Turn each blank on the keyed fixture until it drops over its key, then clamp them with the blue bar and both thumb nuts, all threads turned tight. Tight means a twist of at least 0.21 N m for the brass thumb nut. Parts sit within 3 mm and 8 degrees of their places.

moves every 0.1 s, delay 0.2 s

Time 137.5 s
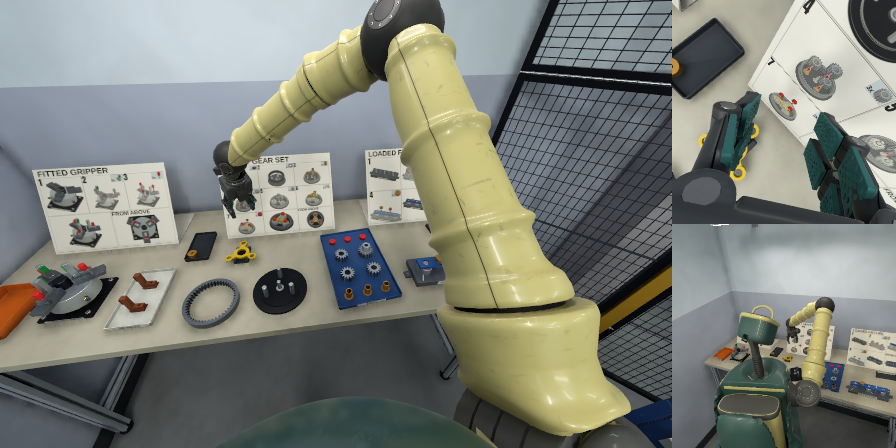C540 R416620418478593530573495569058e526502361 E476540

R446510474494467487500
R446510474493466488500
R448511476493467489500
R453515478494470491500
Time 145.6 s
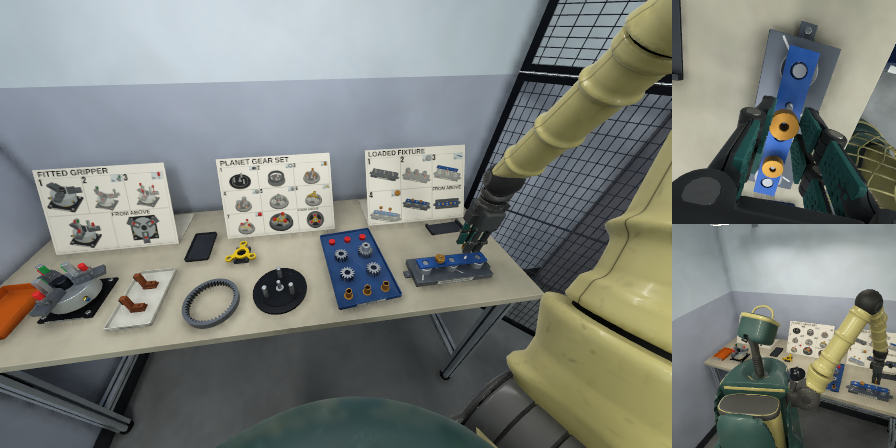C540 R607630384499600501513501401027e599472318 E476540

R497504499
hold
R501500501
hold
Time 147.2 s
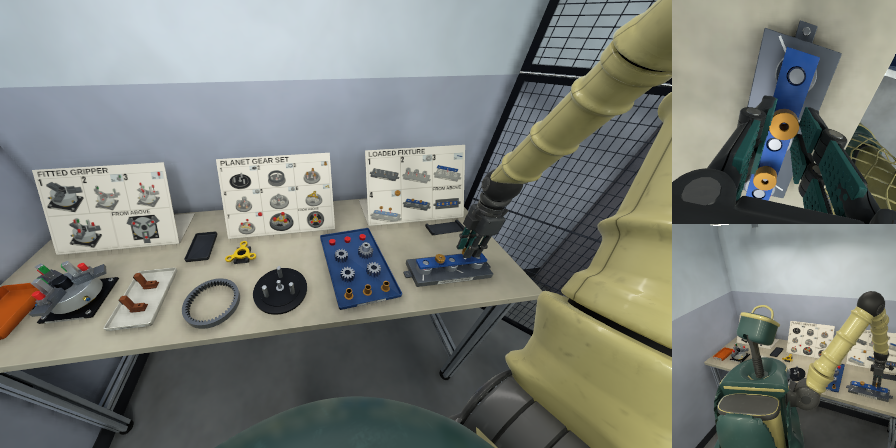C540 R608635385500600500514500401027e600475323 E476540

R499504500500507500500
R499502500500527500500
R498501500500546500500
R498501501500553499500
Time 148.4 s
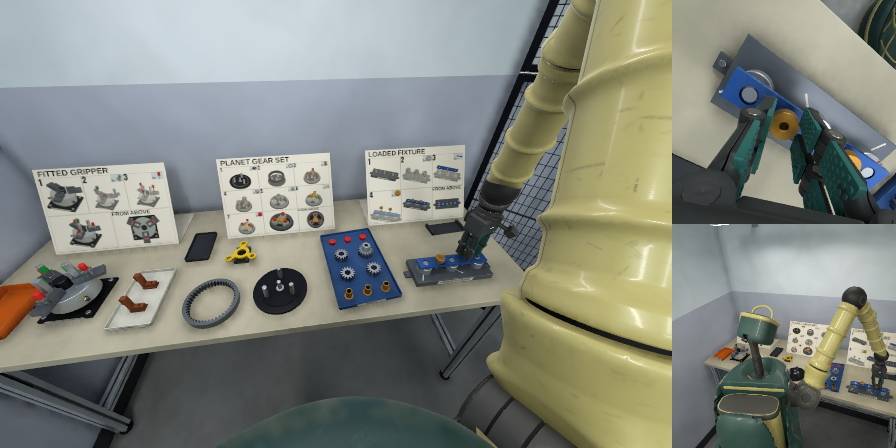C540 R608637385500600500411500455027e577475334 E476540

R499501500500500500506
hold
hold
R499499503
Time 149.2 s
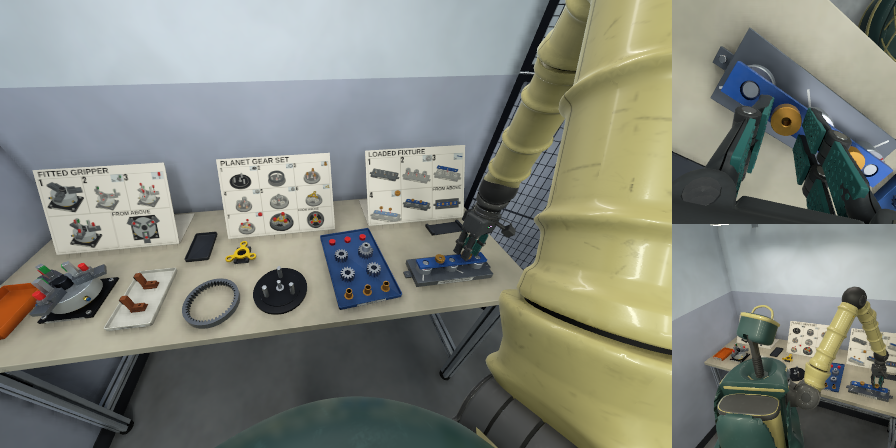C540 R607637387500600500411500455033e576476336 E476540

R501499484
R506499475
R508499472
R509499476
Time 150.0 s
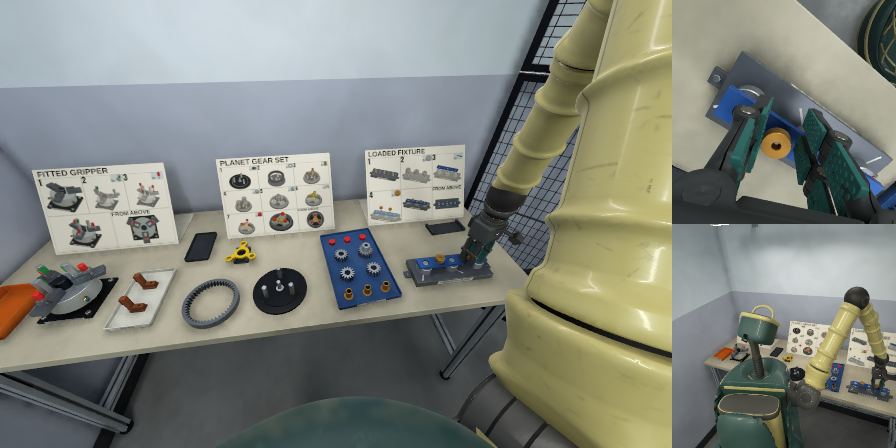C540 R610638380500600501411501455034e580474332 E476540

R488500525
R486500521
R489500510e489502505
R494499497e494498499
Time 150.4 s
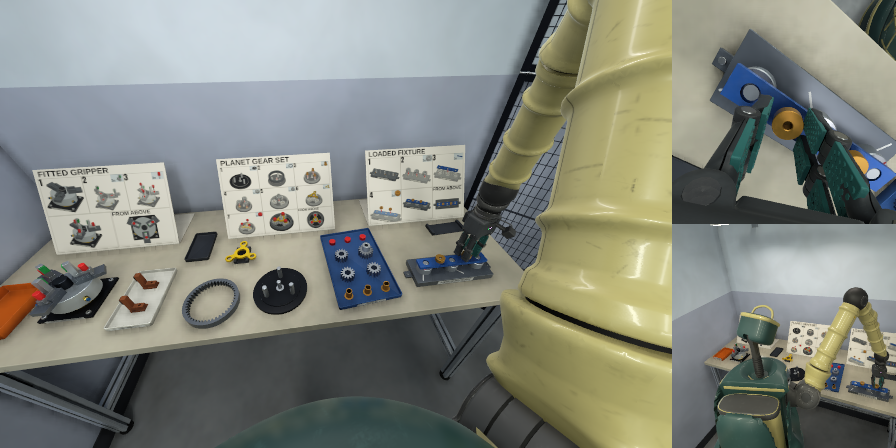C540 R607639387500600499411500455034e578477336 E476540

R501498484
R505499475
R508499472
R509499476
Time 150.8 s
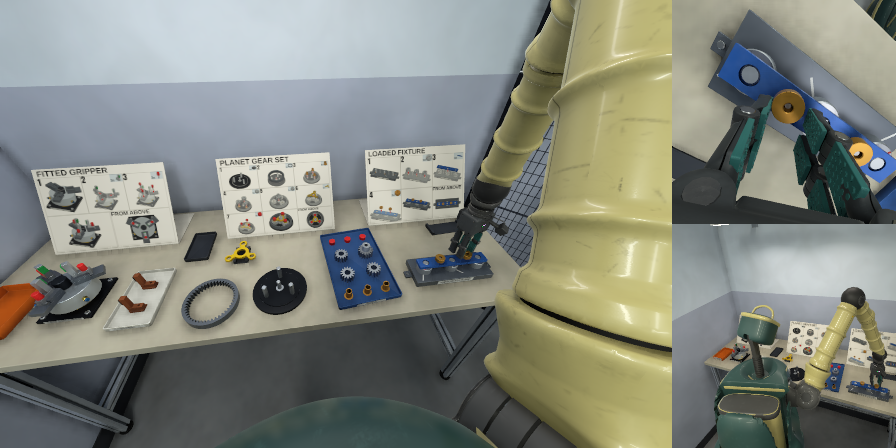C540 R606639386501600501411501454035e576475335 E476540

R507499486
R504499498
R499500512
R493501522
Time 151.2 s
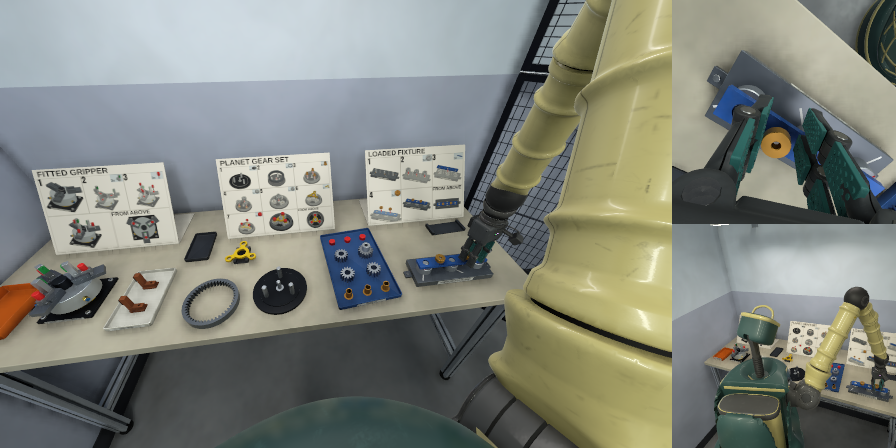C540 R610638380500600500411500455033e580475333 E476540

R488500525
R487500521
R489500510
R494499497
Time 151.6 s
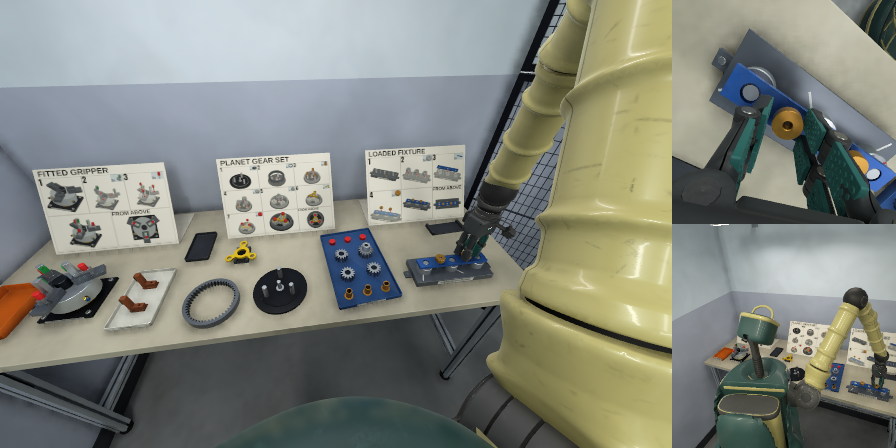C540 R606639388500600499411500455033e576477338 E476540

R501499484
R505499475
R508499472
R509499476
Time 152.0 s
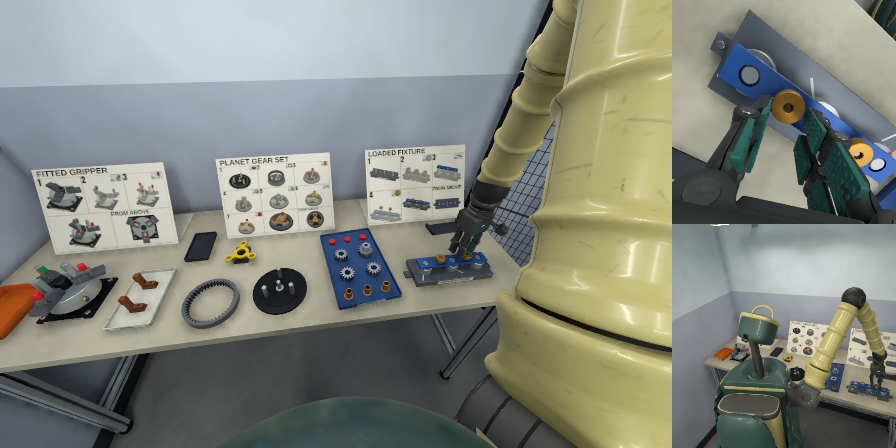C540 R605639388501600500411501454035e576476336 E476540

R508499486e507499496
R504499499
R499500512
R493500521
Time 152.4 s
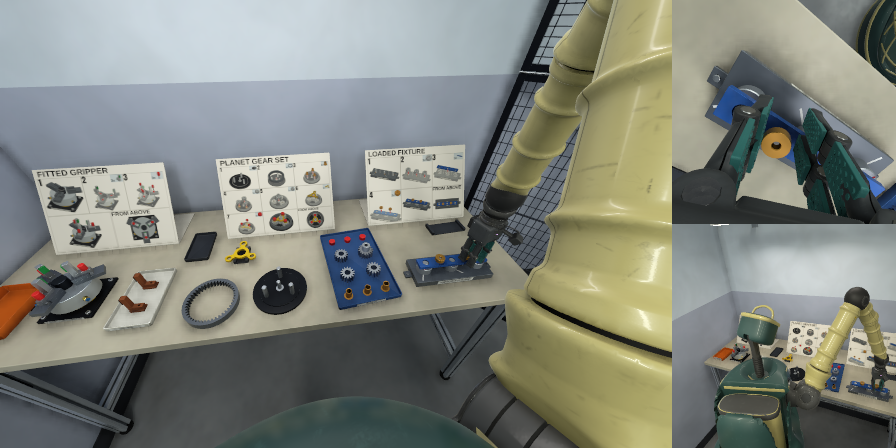C540 R610639380500600500411501455033e580475333 E476540

R488500525
R486500522
R489500510
R494499497
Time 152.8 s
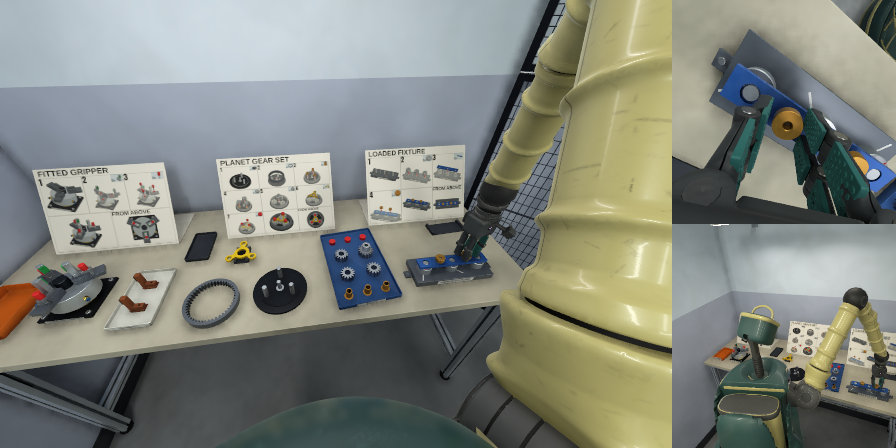C540 R606639388500600499411500455033e576477338 E476540

R501499484
R503499478
R500499483
hold
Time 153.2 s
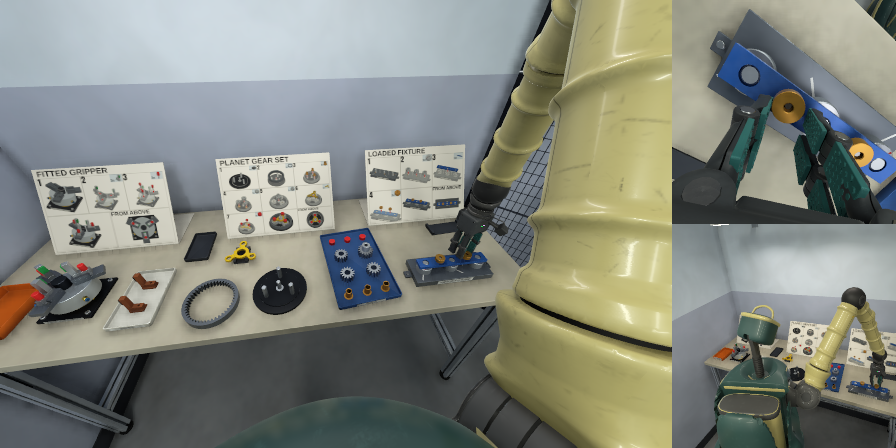C540 R605639387501600500411501454035e575476336 E476540

hold
hold
R502499487
R508499479
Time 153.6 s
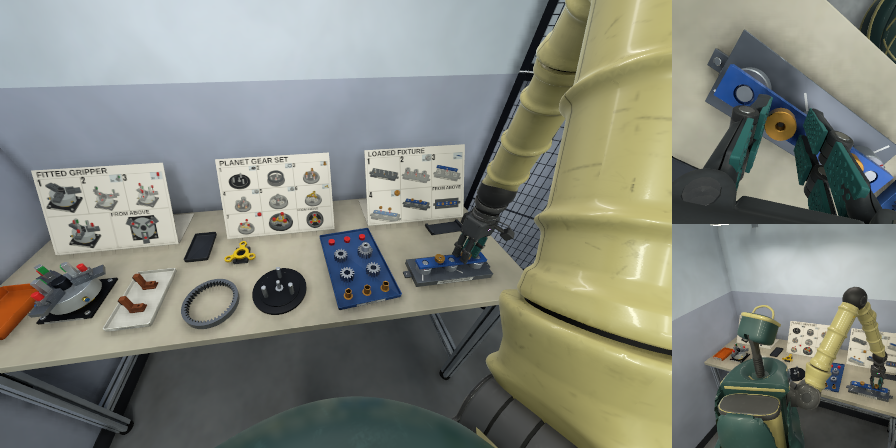C540 R606639384501600501411501455036e576475335 E476540

R508499483
R505499496
R499499510
R493500520
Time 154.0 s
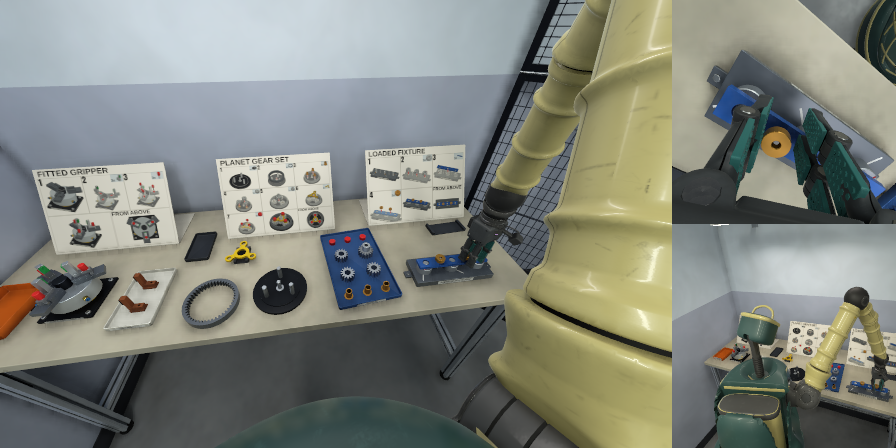C540 R610639380500600501411501455033e581475333 E476540

R489500524e486507513
R487500522e485506512
R488500513
R492500500
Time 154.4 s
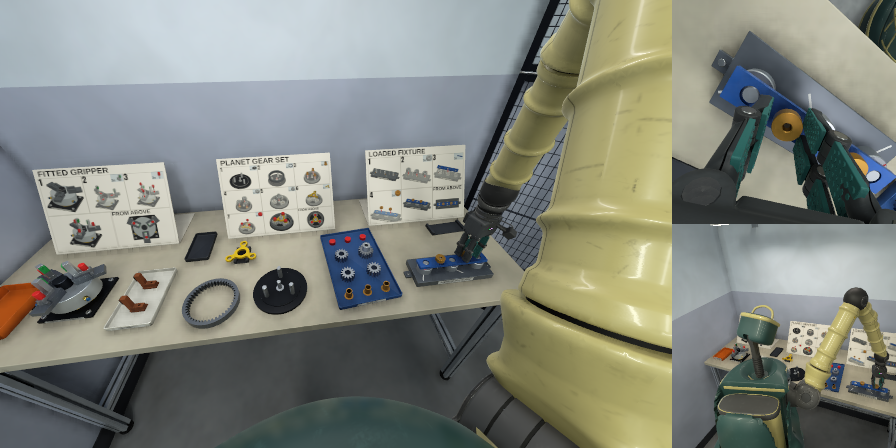C540 R607639388500600499411500455034e576477338 E476540

R500499486
R504499476
R508499472
R509499474
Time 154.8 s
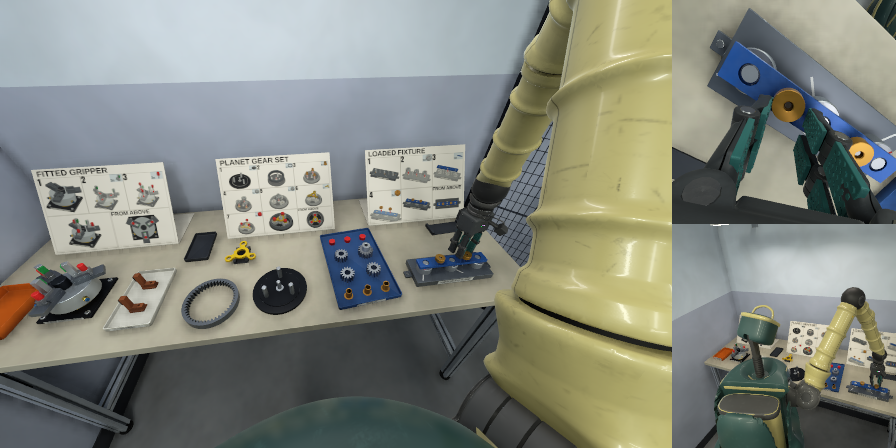C540 R605639387501600500411501454035e576476335 E476540

R508499484
R505499496
R500499509
R494500520
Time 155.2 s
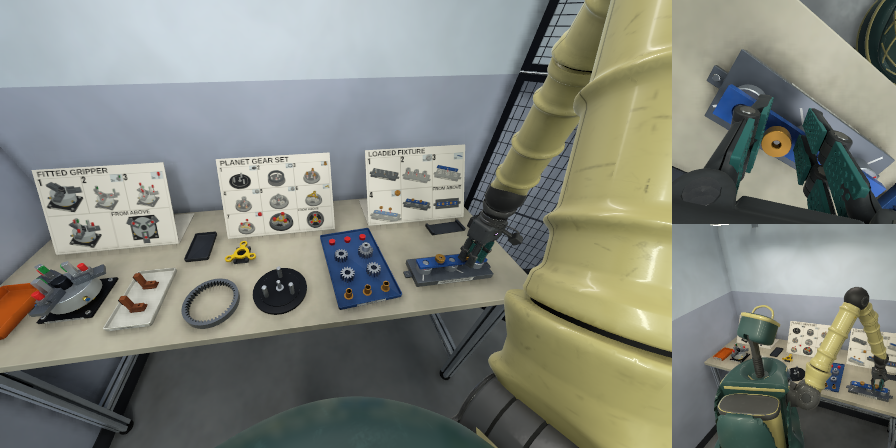C540 R610639380500600501411501455033e581475333 E476540

R489501524
R486500522
R488500512
R492499500
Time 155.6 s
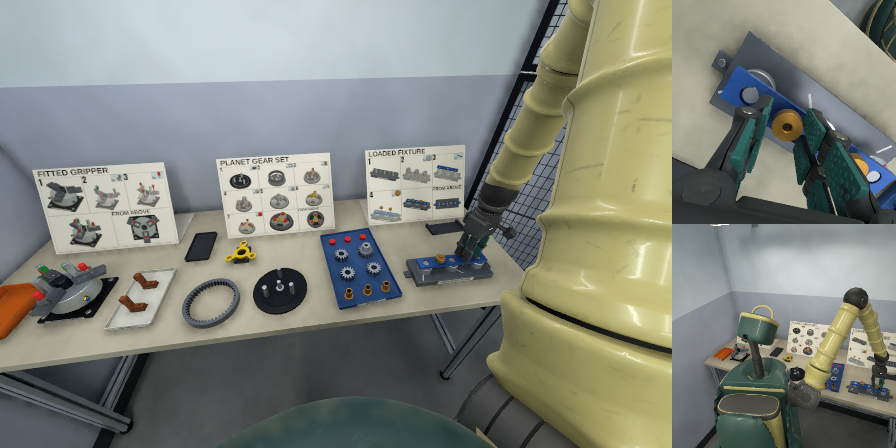C540 R608639387500600499411500455033e578477336 E476540

R500499487
R504499476
R508499472
R509499474e511495490
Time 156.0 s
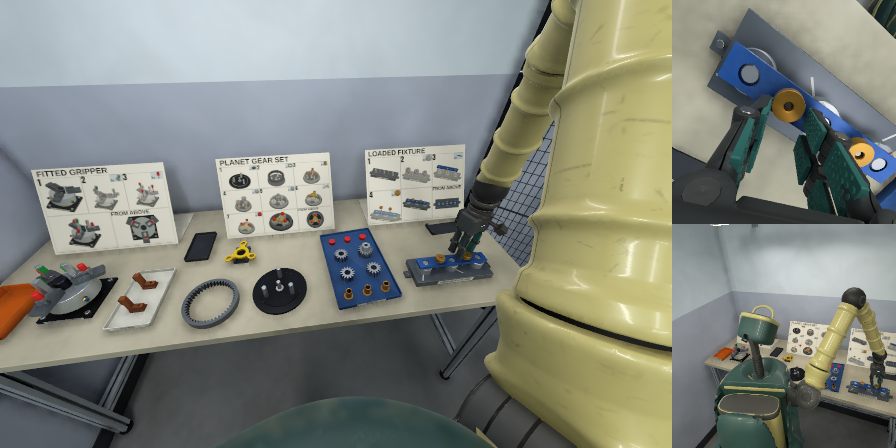C540 R605639388501600500411501454035e575477337 E476540

R508499484e508498495
R504499496e504501500
R500499509e498504505
R495500520e493506510
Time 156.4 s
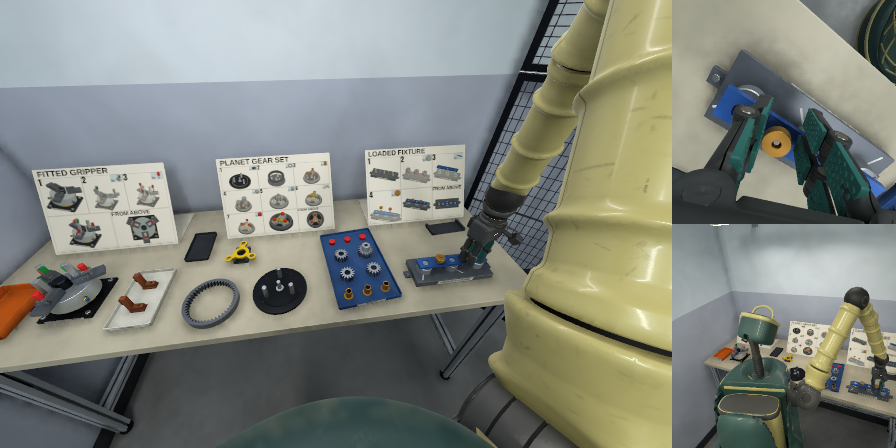C540 R610639380500600500411500455033e580475333 E476540

R489501524e488507512
R486500523e487506511
R489500512e491502506
R492499500e496499500
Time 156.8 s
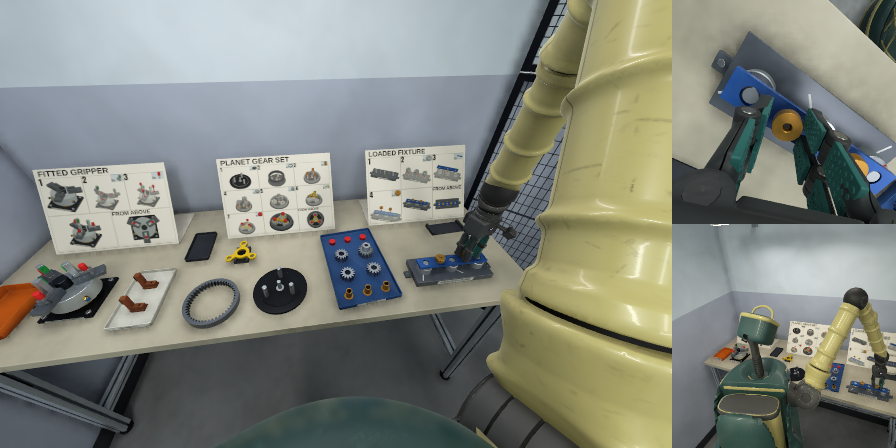C540 R607639387500600499411500455034e577477337 E476540

R499499486e503496493
R505499476e510494489
R508499472e513493488
R509499474e514495489
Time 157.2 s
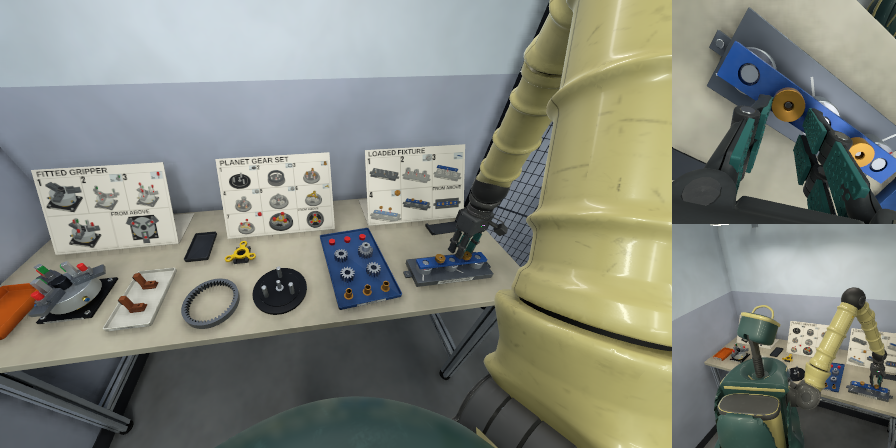C540 R605639388501600500411501454035e575477337 E476540

R508499483e510498494
R505499495e504501499
R497499507e496503506
R490500516e490504509
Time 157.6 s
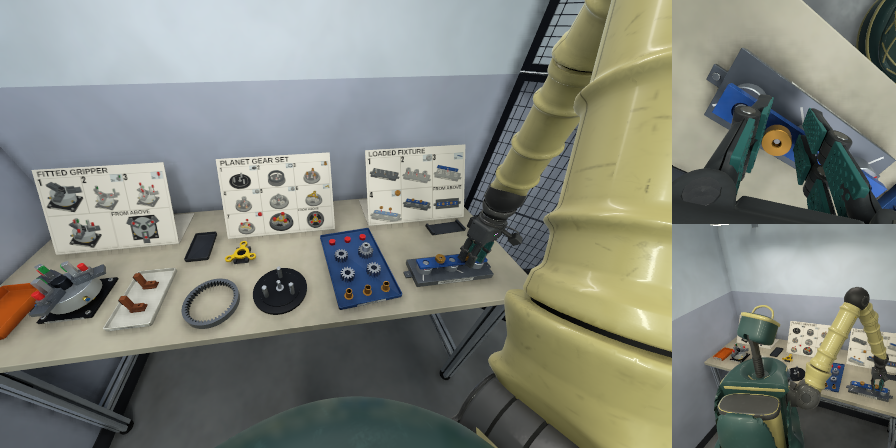C540 R610639380500600501411501454034e580475333 E476540

R491500513e491503507
Re497501502
hold
R500499498500500500467
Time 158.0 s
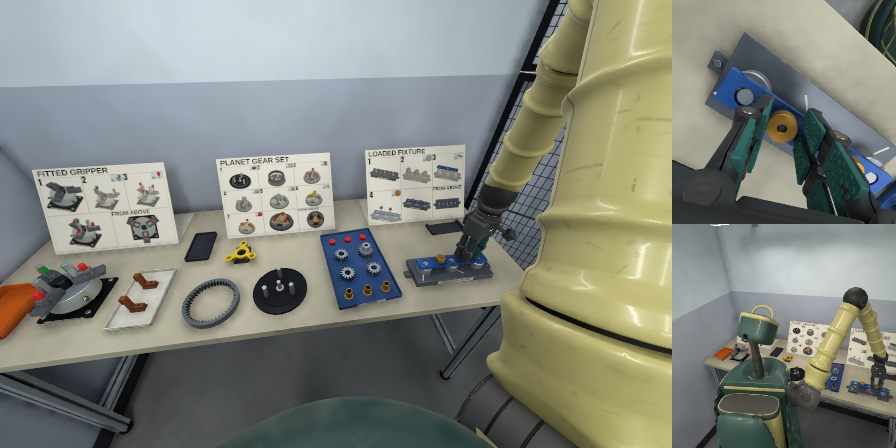C540 R607639384500600500411500455033e578476335 E476540

R499499500
hold
hold
hold
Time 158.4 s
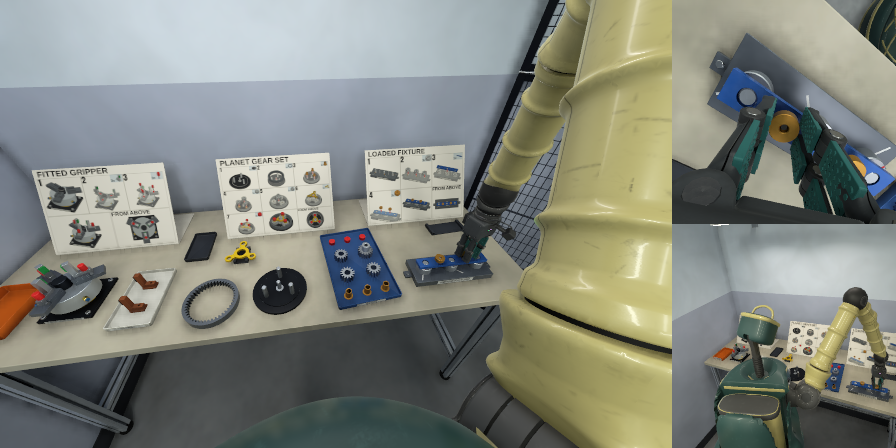C540 R608639384501600500411500455027e577476336 E476540

hold
R497499499500521501500
R497499499500541501500
R497499499500548500500
R498499499500550500500e463507515
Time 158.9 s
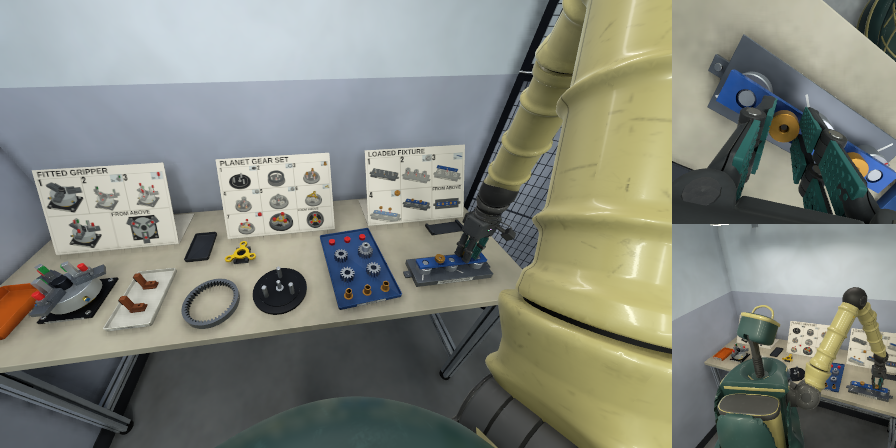C540 R607639385500600500406500466027e575476337 E476540

R498499499500551500500
R498499499499551499500
R498499498499550499500
R499499499500549499500
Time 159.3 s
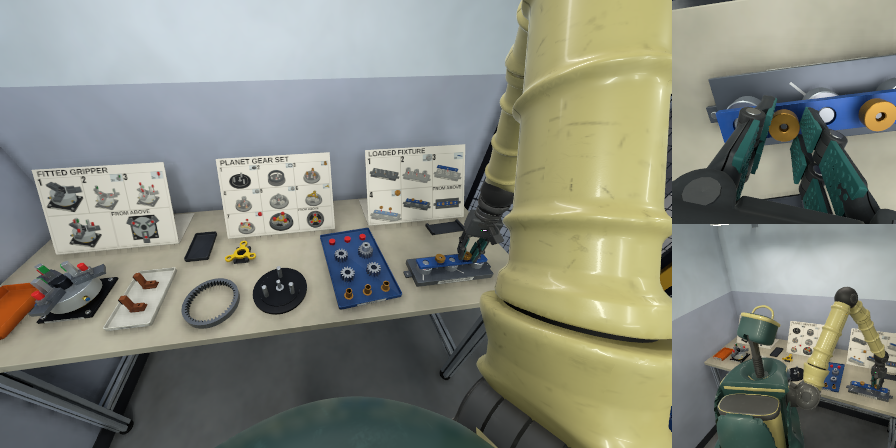C540 R608639384499600500411499545028e558480344 E476540

R498499499500550500500
R499499499500549500500
R499499499500549500500e460522517
R499499499499549499500
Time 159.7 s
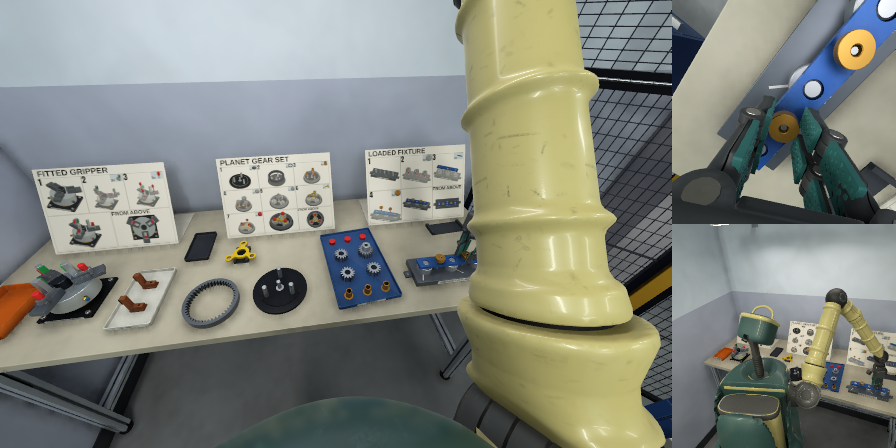C540 R607639384500600500465500594028e543486350 E476540

R499499499499549499500
R499499499500549500500
R500499499500549500500
R500499499500545500500e473524511
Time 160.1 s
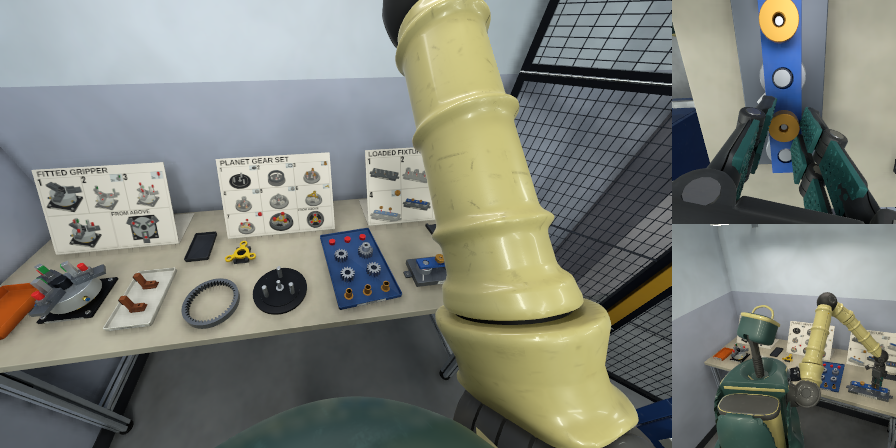C540 R607639384500600500528500596028e530494355 E476540

R499499499500528499500
R500499499499511499500
hold
hold
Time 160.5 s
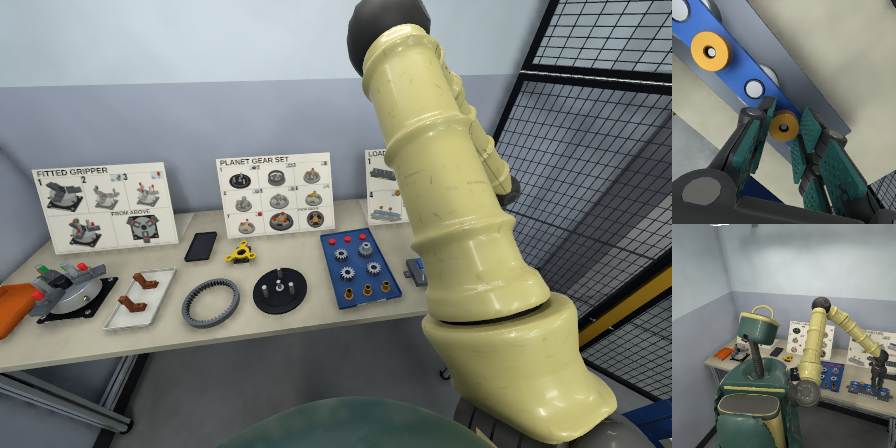C540 R607639384500600500578500563027e520503359 E476540

R499500499500500500519
hold
R500499499
hold
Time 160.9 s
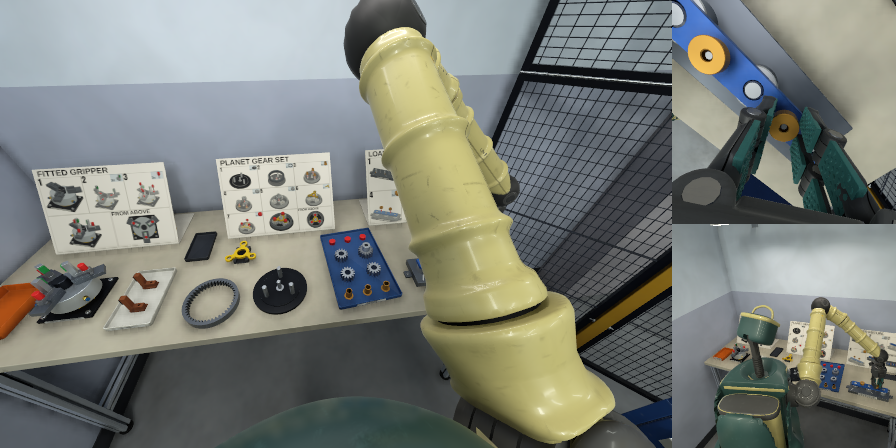C540 R607639384500600500579500562037e519503360 E476540

R500496500
R499480500501500500500
R499461498503500499519
R497451493508500497500e483467468
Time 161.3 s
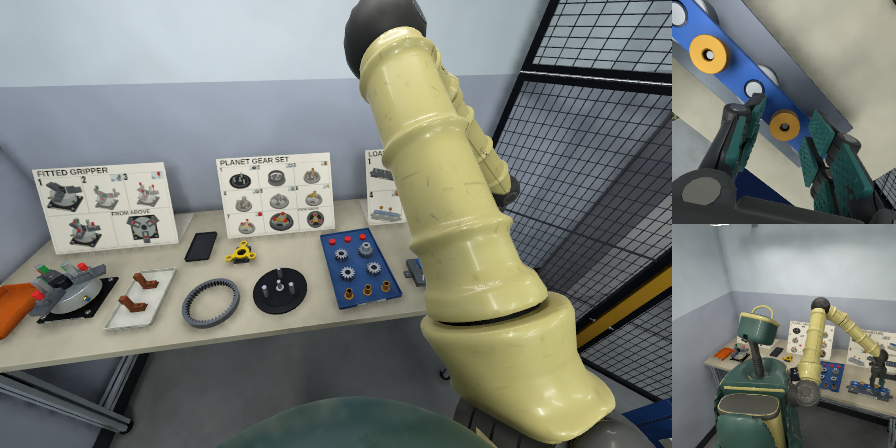C540 R607638384500600500579500562046e519503359 E476540

R495449490513500494530e480460458
R494453489515500493500e482459452
R495459489515500493514e486463453
R496469492512500494500e489472461
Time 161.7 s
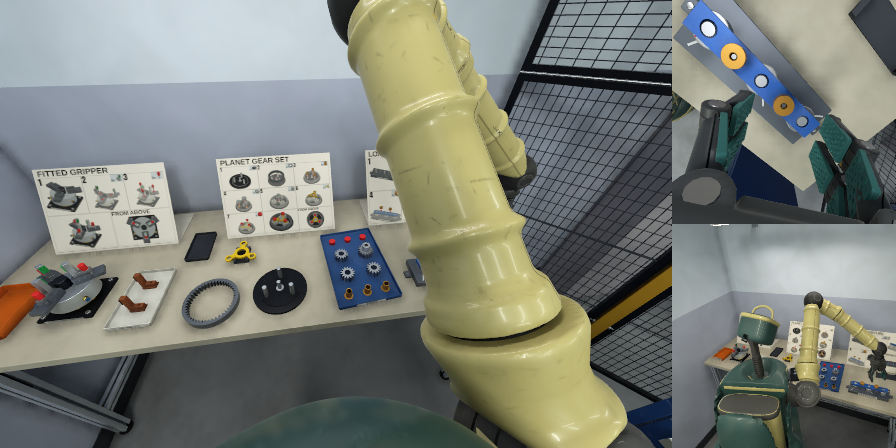C540 R606619382505599512579489561076e513489346 E476540

R497478494508500496500e493482473
R498489497504500498500
hold
hold
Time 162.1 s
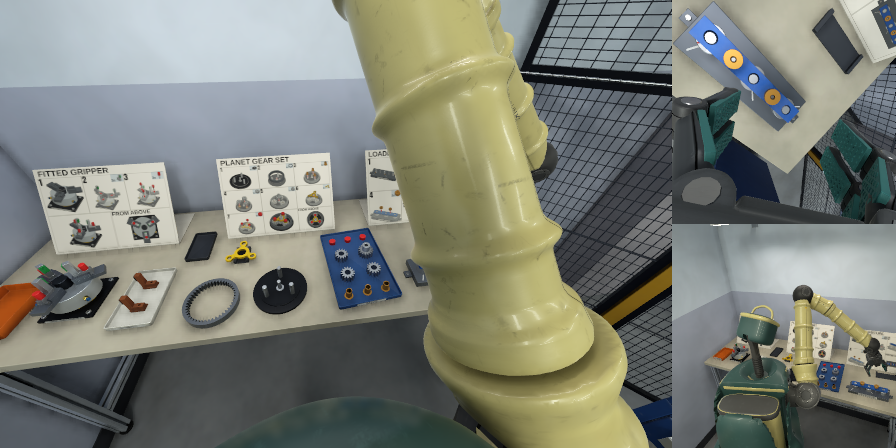C540 R605604378513594530577471557090e509476329 E476540

hold
hold
R499499500
hold
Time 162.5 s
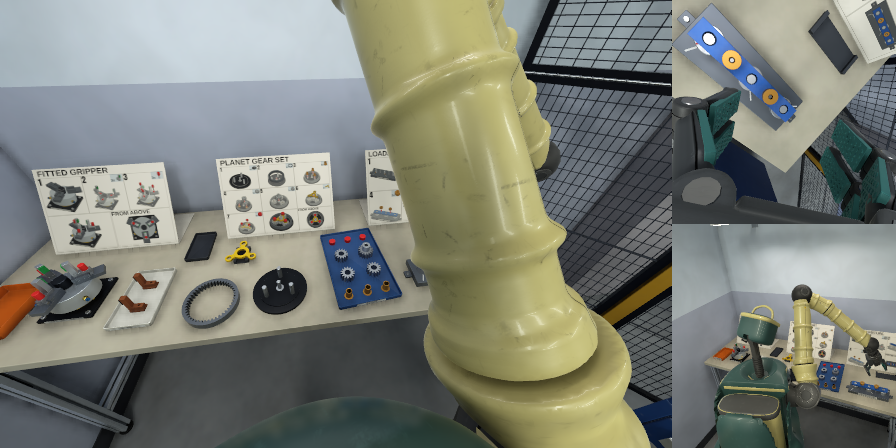C540 R605604378514594531577470557090e508476328 E476540

hold
R500500500
hold
hold
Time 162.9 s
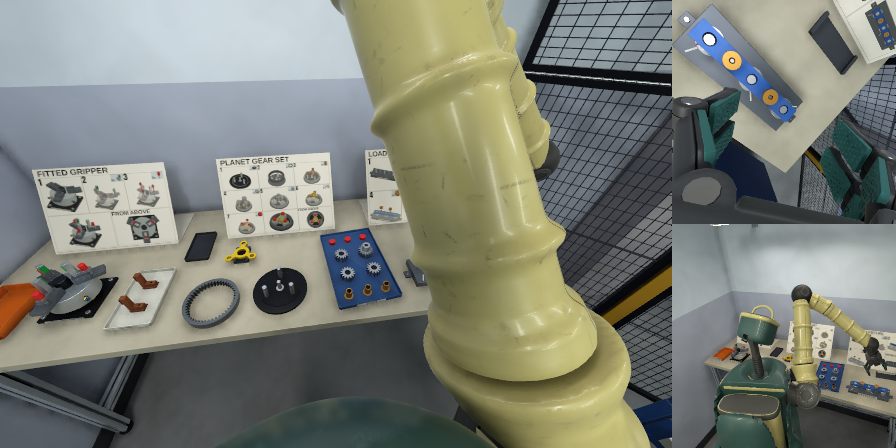C540 R604604378514594531577470557090e508476328 E476540

hold
hold
hold
hold
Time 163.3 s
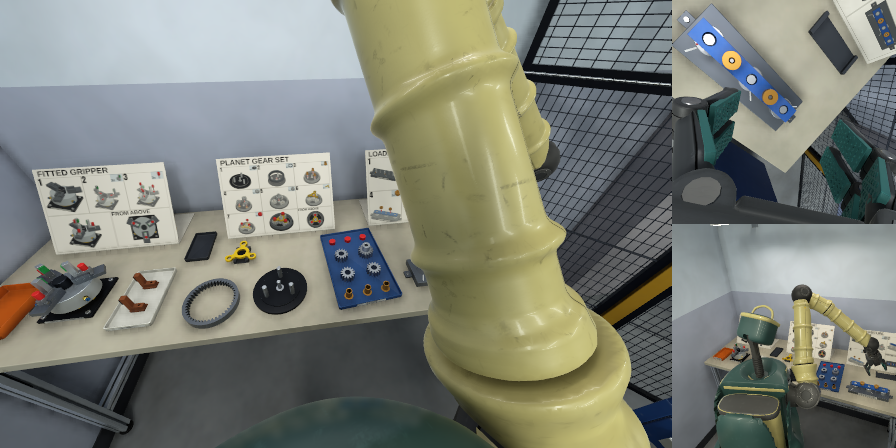C540 R605604378514594531577470557090e508476328 E476540

hold
hold
hold
hold
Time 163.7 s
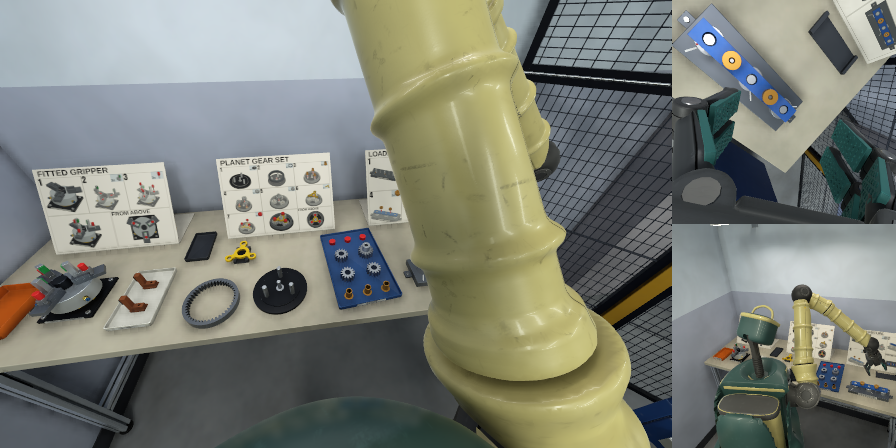C540 R605604378514594531577470557090e508476328 E476540

done
